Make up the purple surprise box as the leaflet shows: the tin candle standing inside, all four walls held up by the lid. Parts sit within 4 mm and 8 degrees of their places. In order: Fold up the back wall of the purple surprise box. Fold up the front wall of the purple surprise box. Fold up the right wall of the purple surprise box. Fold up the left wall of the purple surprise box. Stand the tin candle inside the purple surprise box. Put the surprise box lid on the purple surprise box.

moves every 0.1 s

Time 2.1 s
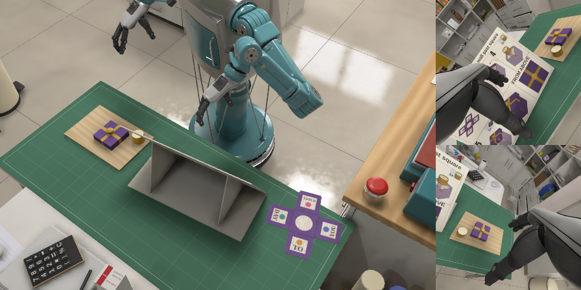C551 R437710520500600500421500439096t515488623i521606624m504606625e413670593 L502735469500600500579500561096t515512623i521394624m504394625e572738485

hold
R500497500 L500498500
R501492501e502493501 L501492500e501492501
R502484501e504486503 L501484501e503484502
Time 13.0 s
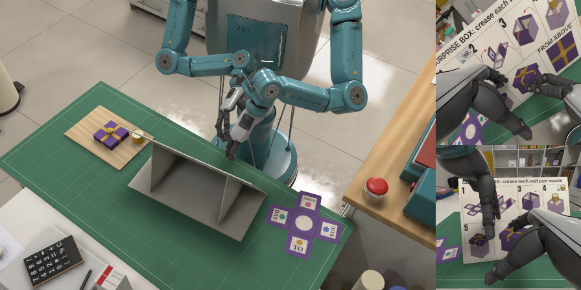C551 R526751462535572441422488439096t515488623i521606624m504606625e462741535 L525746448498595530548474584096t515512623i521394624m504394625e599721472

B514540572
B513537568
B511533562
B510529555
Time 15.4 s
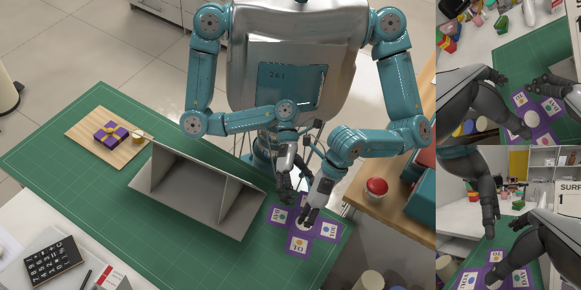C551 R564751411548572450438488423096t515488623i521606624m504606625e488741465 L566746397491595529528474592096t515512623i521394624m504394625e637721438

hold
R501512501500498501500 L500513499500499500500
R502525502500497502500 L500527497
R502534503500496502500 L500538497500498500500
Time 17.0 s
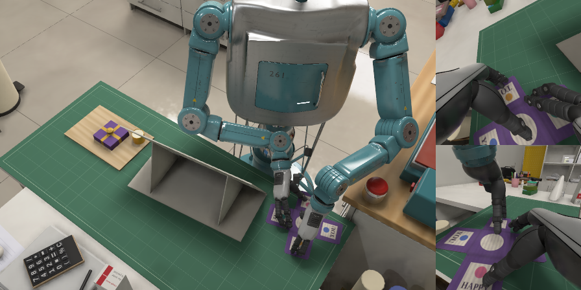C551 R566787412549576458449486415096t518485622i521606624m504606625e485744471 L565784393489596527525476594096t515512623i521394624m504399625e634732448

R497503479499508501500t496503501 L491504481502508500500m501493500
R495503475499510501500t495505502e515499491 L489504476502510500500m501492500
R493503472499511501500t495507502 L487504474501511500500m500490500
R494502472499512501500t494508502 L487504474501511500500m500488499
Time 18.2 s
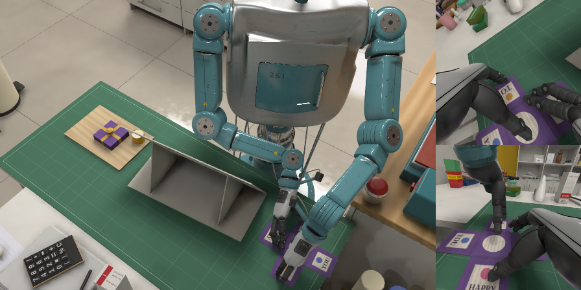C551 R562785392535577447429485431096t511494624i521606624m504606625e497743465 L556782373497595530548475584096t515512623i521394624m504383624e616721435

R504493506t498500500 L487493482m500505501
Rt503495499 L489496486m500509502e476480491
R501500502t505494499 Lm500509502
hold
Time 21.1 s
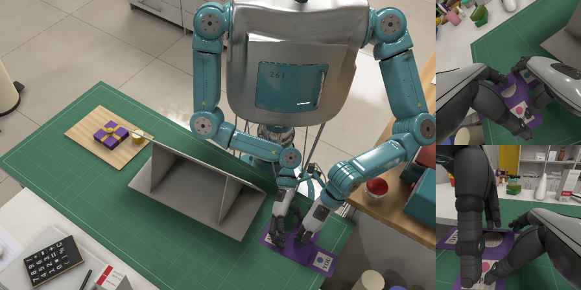C551 R562787394538576448430487430096t516488623i521606624m504606625e495743466 L570777396495595530546475585096t515512623i521394624m504396626e643725444

Rt491502500 L498523496m500498499
L498514496
Lm500498500
Lm500495500
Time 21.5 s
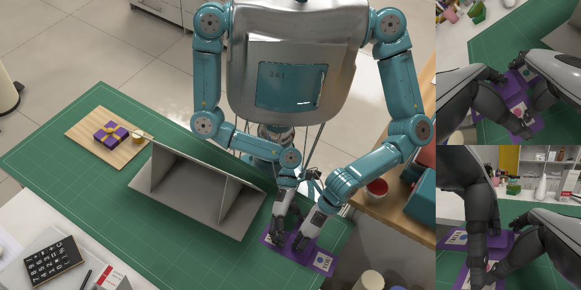C551 R562786394538576447430487430096t516488623i521606624m504606625e496743466 L569782395495595529546476586096t515512623i521394624m504398625e641727445

L501504500m500494500
L500496497503501502500m500493500
L500488492503502504500m500492500
Rt491502499 L497483482503503505500m500495500
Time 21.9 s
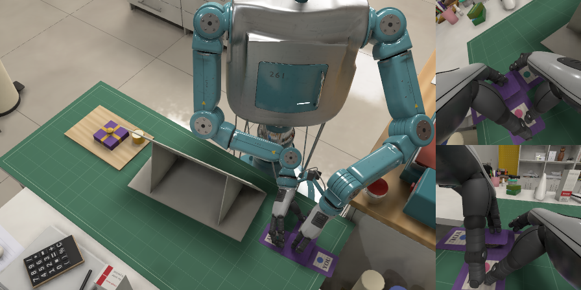C551 R562786394538576448430487430096t515488623i521606624m504606625e495743466 L569780393492595531548476585096t515512623i521394624m504392625e641726444

R498503501 L496486473502504505500m500499500
R499499502 L504496463501508505500m500503500
R501493502500499504500t490503499 L517505457499511506500
R508489501501498510500t493502500 L531508464499513506500
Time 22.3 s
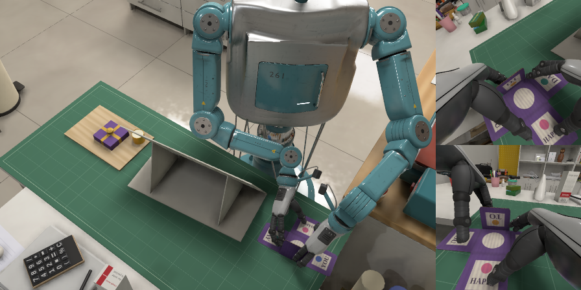C551 R561785395536577448430486430096t509489622i521606624m504606625e495743465 L571778379489593534558479578096t515512623i521394624m504393625e636721438

R516487500502496516500t498500500 L540506478499513505500
R523489499502495519500t507498501e528490484 L538506497499512505500
R527491499503494519500t508498501e533485480 L529507512498510504500
R530494499504494519500t507498500e538482480 L516509520499509502500
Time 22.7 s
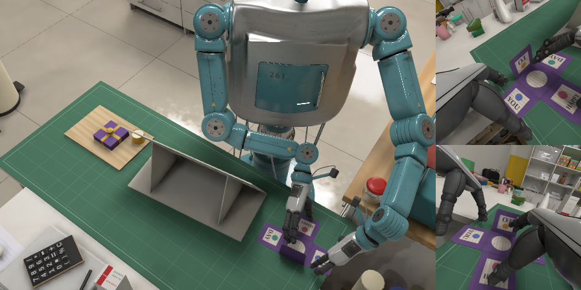C551 R569781395520586452440472425096t512488623i521606624m504606625e506739460 L585781377488593534572485568096t515512623i521394624m504393625e640720439

R529496499503495518500e540483487 L506509519499507500500
R519498500502497511500 L500506512500504500500
R507499500501499504500 L499502505
R500500500
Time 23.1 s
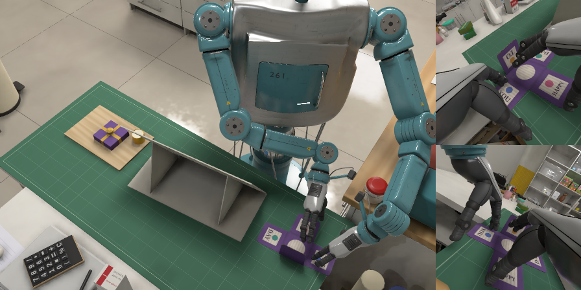C551 R577780395506589455450464421096t515487623i521606624m504606625e517734457 L587783382489593534576486563096t515512623i521394624m504393625e643722441

hold
hold
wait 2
R500501500
hold
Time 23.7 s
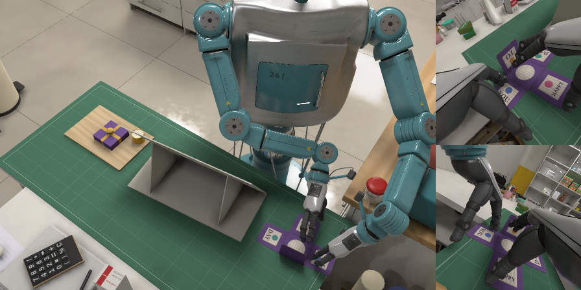C551 R577780395507589455450464421096t515487623i521606624m504606625e517734457 L587783382489593534576485563096t515512623i521394624m504393625e643722441

hold
hold
R497507503500497500500 L499507503500498499500
R493513504500495501500 L498513507500495499500
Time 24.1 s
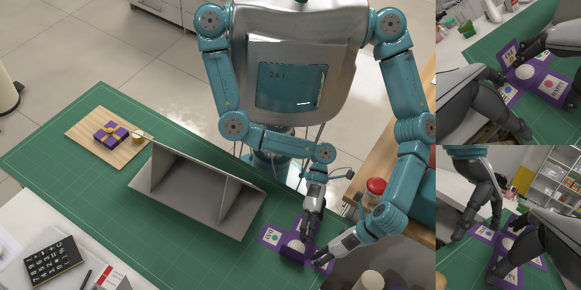C551 R576782396508589455452464420096t515487623i521606624m504606625e516735457 L586784383489593534575485565096t515512623i521394624m505394625e643723442

R491511497 L499510508
R493503490 L502508509
R494499490500500500500t500502501 Lm500501501
R496495495 L501507505
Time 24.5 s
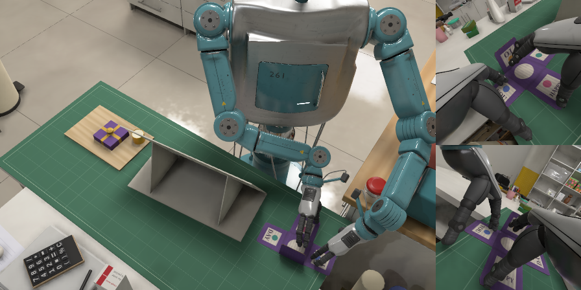C551 R574783393509589456453465419096t516484622i521606624m504606625e513735456 L586785384487594532573488567096t515512623i521394624m504390624e646724445

R497486497499500499500t499504502 Lm500504502
R497478495t499505502 Lm500505502
R495474491498500498500t500506502e489493489 Lm500506502
R492472487498500497500t500507502e486489484 L501507504m500507502
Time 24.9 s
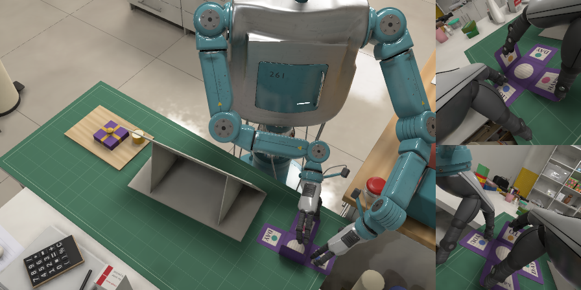C551 R573774391511588455453465419096t515484622i521606624m504606625e510734454 L586785384487594531573488567096t515512623i521394624m504390624e646724445

R487474482498500496500e483488484
R484478476498501496500t500508502e483490487 Lm501508502
R482485471498501497500t500508502e485491489 Lm501509503
R481492469t500508503
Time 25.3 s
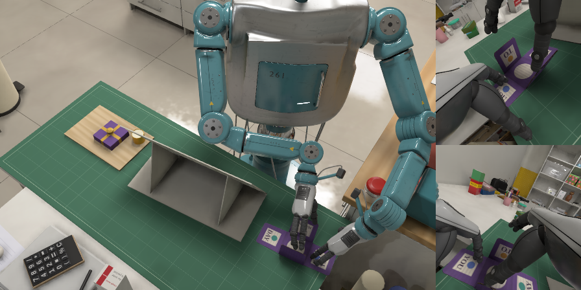C551 R567765382516587453451466420096t516487622i521606624m504606625e503729448 L586785384487594531573488567096t515512623i521394624m504391625e646724445

R480500470498500500500t500508503 Lm501509503
R481508473498500500500t499506502 Lm501509502
R484516480 Lm500509502
R485522487t496499499 Lm500509502
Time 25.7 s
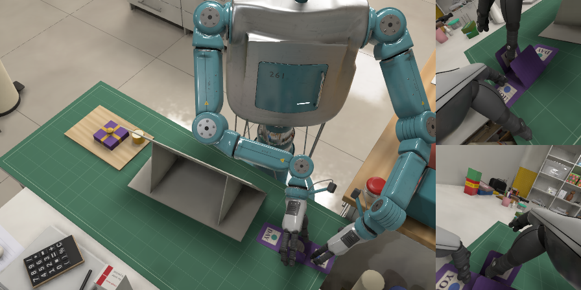C551 R560768372517586452450466420095t518496626i521606624m504606625e499728446 L586785384487594531573488567096t515512623i521394624m506395626e646724445

R487527494t495496498
R490530498t496493498e498505505 Lm498506501
R493528502t500494498e500505505 Lm497505501
R496524505t501496499
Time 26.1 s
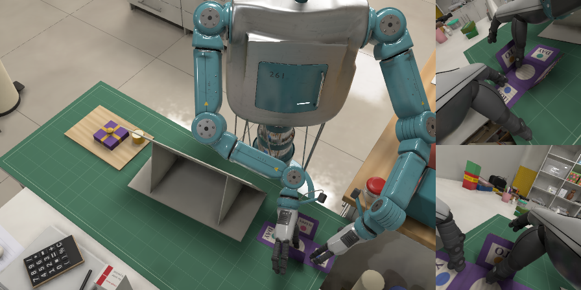C551 R556780372516586452451465420096t514489623i521606624m504606625e498730448 L586785384487594532573488567096t515512623i521394624m506396626e646724445

R498515505500502500500 L503507501502502497500m497504501
R500505501500504500500 L504507497502504497500m497504501
R500501498500507500500 L505507493503506497500m497503501
R500501497500509500500 L506507489503508497500m496501501
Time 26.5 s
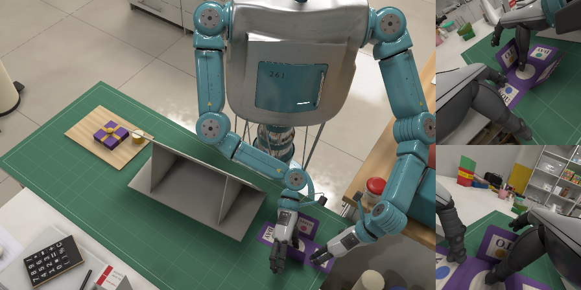C551 R555783372513586451445465424096t515488623i521606624m504606625e501731450 L586785382489594533578487562096t515512623i521394624m506399626e643723443

R500500497500510500500 L506507487502509497500m495499501
R500500497500509500500 L505507487502509498500m495497501
R501501497500507500500 L504507490502508498500m494495500
R499500499501506500500 L503507493502506497500m494493500
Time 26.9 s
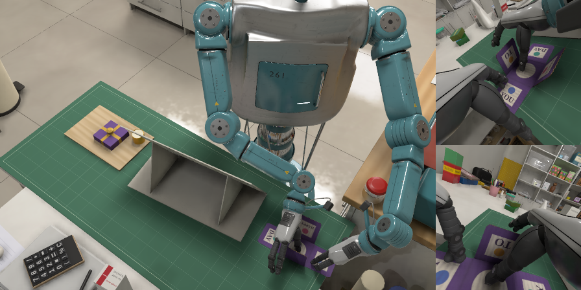C551 R555783371507586449436465431096t515488623i521606624m504606625e508731450 L587785377493594534585488551096t515512623i521394624m505400626e635719436

R492493505501506502500 Lm494492500
R483488512502506504500 Lm495492500
R472488519504508506500e477503500 Lm495491500
R465491522506509507500
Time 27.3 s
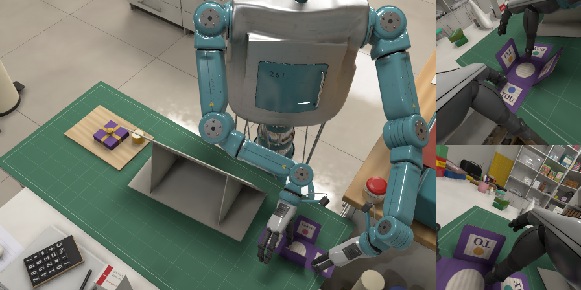C551 R548779376499588452432464436096t515488623i521606624m504606625e503732450 L588785376494594534586488550096t515512623i521394624m504398626e633718435

R469496519507508508500 Lm496491499
R477500515508506507500 Lm496490499
R481502512507506507500 Lm496489499
R482503512507505507500 Lm496489499
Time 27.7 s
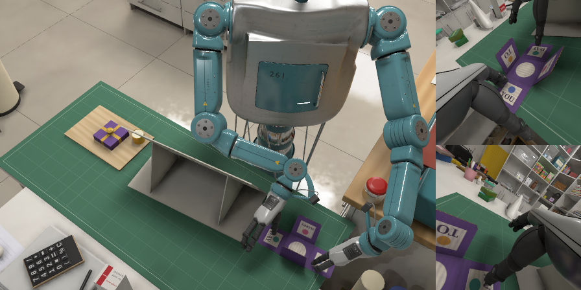C551 R536778384484591462430462440096t515488623i521606624m504606625e498733451 L588785377494594534586488550096t515512623i521394624m504397626e633718435

R481506513510504509500 Lm496488498
R482509513512502510500 Lm496487498
R489508509509501507500
R496504503
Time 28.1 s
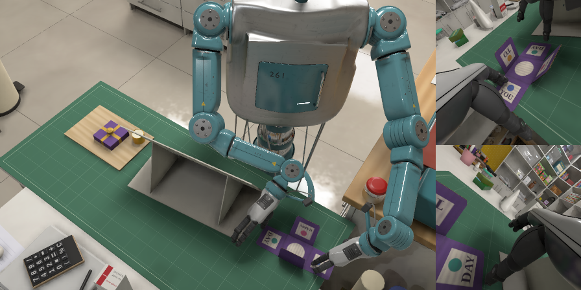C551 R529780390473593474432463437096t515488623i521606624m504606625e496733452 L588785376494594534586488550096t515512623i521394624m503388624e633718435

hold
Lm497498500
R500500499 Lm497501501
Lm497503501
Lm498504502
Lm498506502
Lm498507502
R503499502 L502505503m498508502
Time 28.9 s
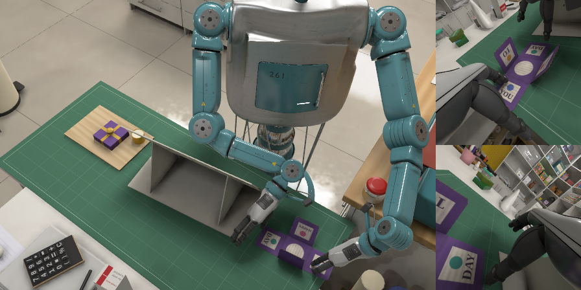C551 R529780389473593474432463437096t515488623i521606624m504606625e496733452 L587785376494594533586488550096t515512623i521394624m503387624e633718435

R513496510500499500500 L503500503m499509502
R525493516498497498500e509501501 L503496504502498497500m499510503
R534491516496493494500 L500496508502493498500m500509502
R537490511494488491500 L496498511501489499500m501503501
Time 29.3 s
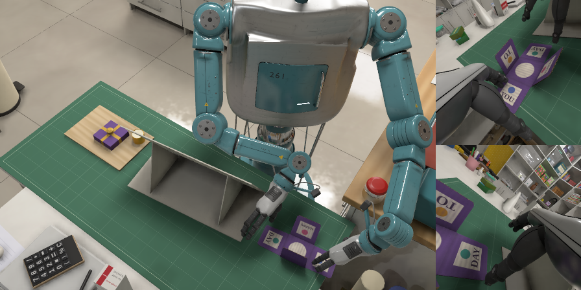C551 R538778395478593471434463434096t515488623i521606624m504606625e499734452 L588784378494594535583485554096t515512623i521394624m502396626e636719437

R539492506493486490500 L494500513500487499500m502498499
R540494500492486490500 L495501512500488500500
R540495493492487490500e508498498 L497506507m501497499
R537496487493487490500e507495495 L500510502
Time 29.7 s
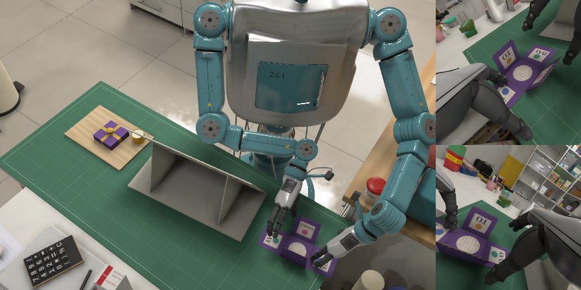C551 R556774395498591458443465426096t515488623i521606624m504606625e501735453 L586784382489594533574485566096t515512623i521394624m504395625e643723442

R532497480493487490500 L500508500
R523497476494488491500 L500507502501500499500
R505491474495493492500 Lm499496500
R489487472496498493500
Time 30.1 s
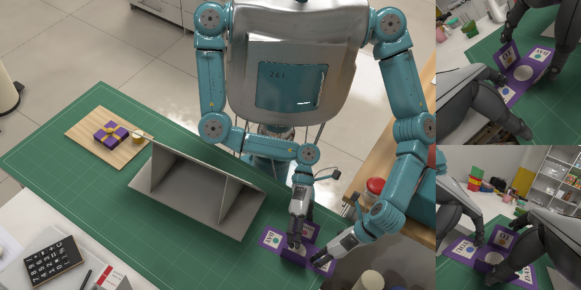C551 R566772386516586452450465421096t515488623i521606624m504606625e501732451 L585785382488594532573487567096t515512623i521394624m505397625e643724443

R480490468497500493500e480492491 Lm498495500
R478498465497500493500e482492492
R479505466e488493493 Lm498494500
R482512473 Lm498493500
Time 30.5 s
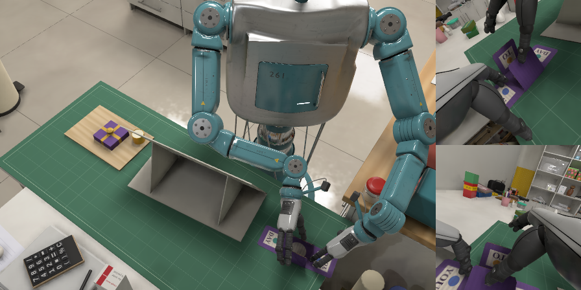C551 R558770372523583449447466422096t515488623i521606624m504606625e495729448 L585785382488594532573487567096t515512623i521394624m505396625e643724443

R487520483
R491525493t501500500 Lm498492500
R494527502 Lm497492500
R496523506 L501506500
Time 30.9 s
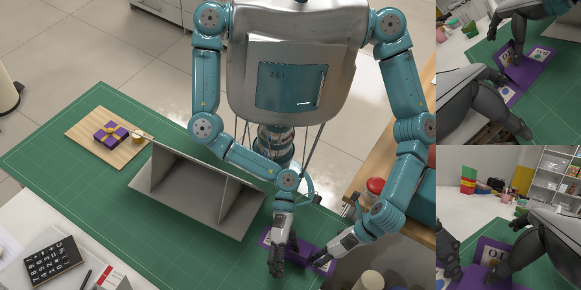C551 R554779368523583449447467422096t516488623i521606624m504606625e496731449 L585785382488594532574487567096t515512623i521394624m505396625e643724443

R499514505500503500500 L502507498502504498500m497491500
R502505503500507500500t499500500 L504507495502507498500
R504504503500510500500 L506507491503510498500m497490499
R504504503500512501500t498498499e522499500 L507507489503512498500m496489498
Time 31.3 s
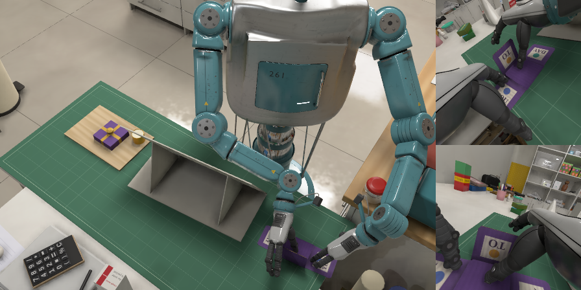C551 R554782370520582447441467427096t516489623i521606624m504606625e499732451 L587785380490594533579487560096t515512623i521394624m506396626e640722440

R504504502500511501500e521497498 L506507490502511498500
R501502503500509502500e515497498 L504506493501508498500m494491498
R493495507503507507500t500498498
R484489513506507511500 Lm493494499
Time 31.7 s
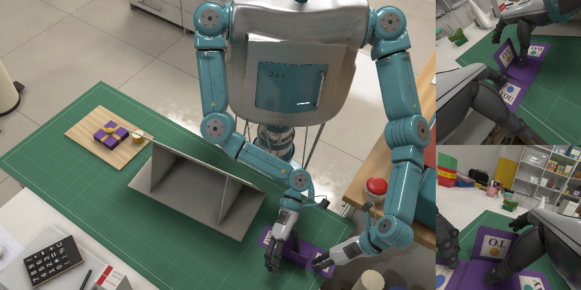C551 R553781372510584447433466434096t515488623i521606624m504606625e504731450 L588785377494594534586488550096t515512623i521394624m505389624e634719435

R472487519508509512500t500499499
R467491522509510511500t500501501 Lm495501501
R471497518508508509500t500501502 Lm496502501
R478500514508507507500e492499500 Lm497504502
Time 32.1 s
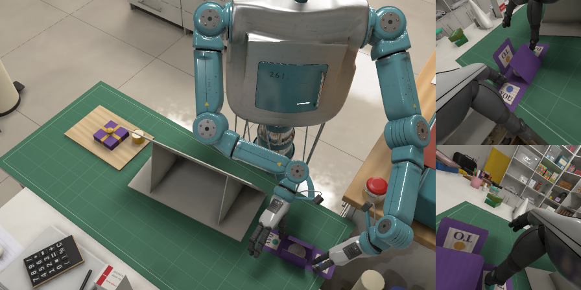C551 R541777380491589456431463438096t515487622i521606624m504606625e498732450 L588785377494594533586488550096t515512623i521394624m503387624e634719435

R482501513507506507500t500500501e495498499 L502506501m497505502
R482502513508505508500 Lm497506502
R481507514511503510500 Lm497506502
R483509513511502510500 Lm498507502
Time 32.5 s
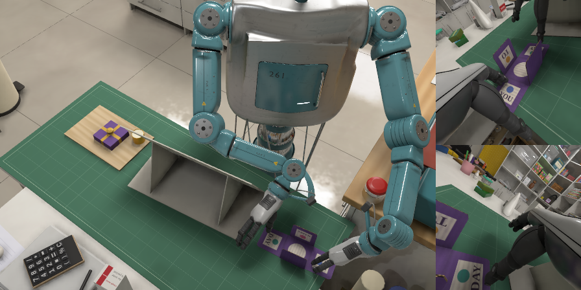C551 R532779387478592468431462438096t515488623i521606624m504606625e496732450 L588785377494594533586488550096t515512623i521394624m503388625e634718435

R490506508507501506500 Lm498508502
Lm498509502
Lm498510502
Lm498511502
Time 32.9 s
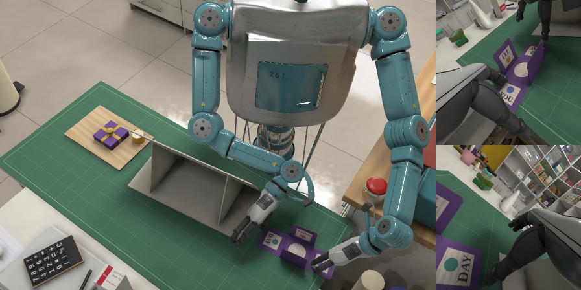C551 R529780389473593474433462436096t515488623i521606624m504606625e496732451 L588785377494594533586488550096t515512623i521394624m503389625e633718435

Lm499511502
Lm499511502
Lm499509501
R501501499 Lm499507501
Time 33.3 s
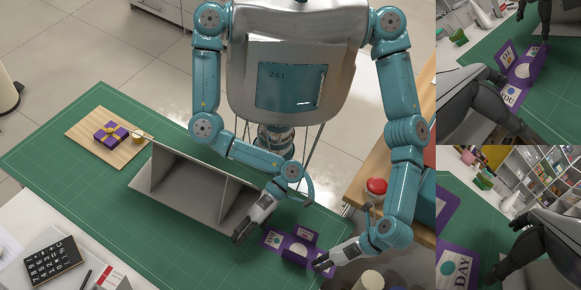C551 R529780389473593474433462437096t515488623i521606624m504606625e496732450 L588785377494594533585488551096t515512623i521394624m504395625e634718435

hold
Lm499505502
hold
hold
Lm499504501
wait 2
Lm499503501
hold
R504501495
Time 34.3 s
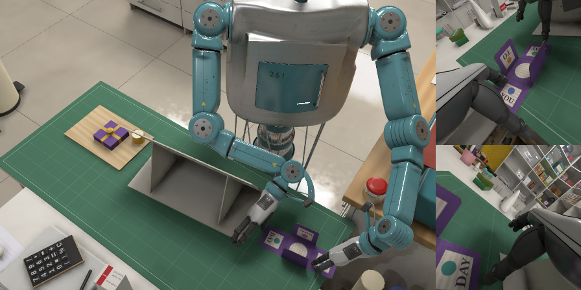C551 R529780389473593474433462437096t515488623i521606624m504606625e496732450 L588785376494594533585488551096t515512623i521394624m504395625e634718435

R510503488 Lm499502501
R511506487
R507509492
R503509498
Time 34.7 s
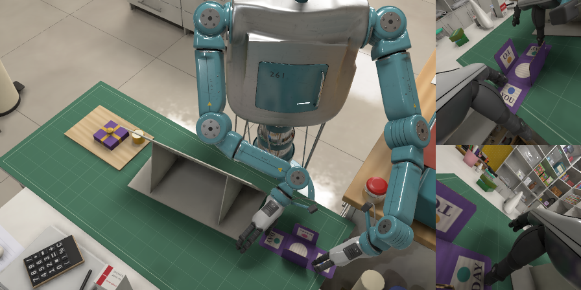C551 R533782385472593474433462437096t515488623i521606624m504606625e502731449 L588785376494594533585488551096t515512623i521394624m504395625e634718435

R503505503500499500500 Lm499502502
R506504507500498500500
R512504511500497500500 Lm499502501
R517504514501496501500t500496499 Lm499501501
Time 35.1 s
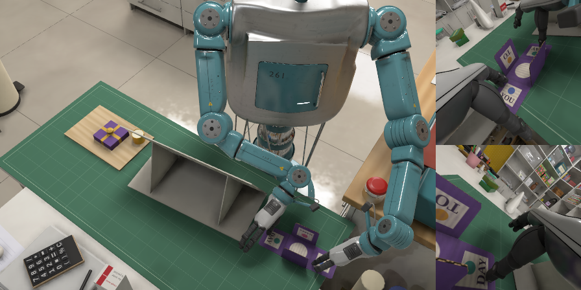C551 R536783387474593473434463435096t515492624i521606624m504606625e503732450 L588785376494594533585488551096t515512623i521394624m504395626e634718435

R520504516501495501500t500494498
R520504514500495501500t500493498 Lm498501501
R517504511500496501500t501492497e508501502 Lm498500501
R512499507 L502503503
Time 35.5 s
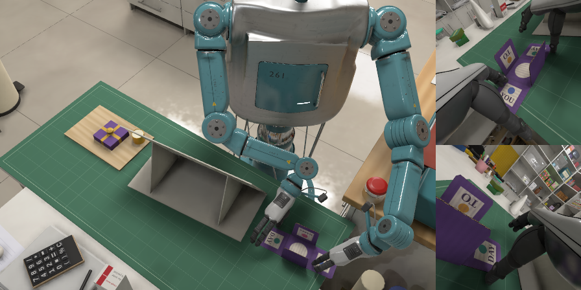C551 R543783392475593472438463431096t515489623i521606624m504606625e506733452 L588785377494594533585488551096t515512623i521394624m504394626e634718435

R506494503500499500500 L502497503m498500500
R494490502t500499500 L504495503503503498500
R476492505t500503501 L507495503503506500500m500501500
R473497506 L507497502503506502500m501500499
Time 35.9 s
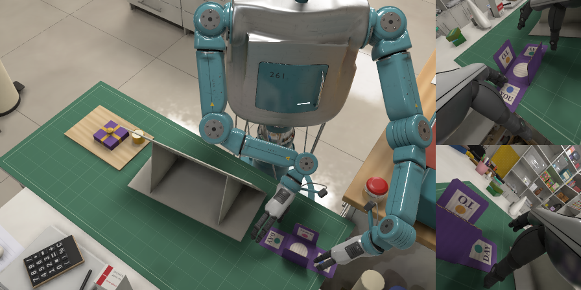C551 R541780394476593472439463430096t516486622i521606624m504606625e501733452 L590783378496593536587485547096t515512623i521394624m503394626e634717435

R485500503t500502501
Lm501499500
R500500500 Lm501499500
hold
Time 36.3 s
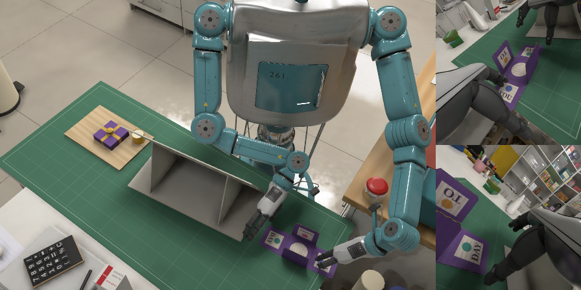C551 R537780395475593472439463430096t516487623i521606624m504606625e497734452 L591783378496593538589486544096t515512623i521394624m504394625e633717434

L500500500500501500500
L500500500
hold
hold
hold
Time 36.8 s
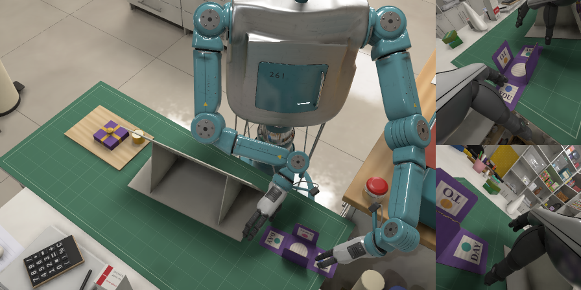C551 R537780395475593472439463430096t516488623i521606624m504606625e497734452 L591783378496593538589486543096t515512623i521394624m504394625e633716434

R497499484
R493498468e503489487
R488499457e503486484
R484501456e504486486
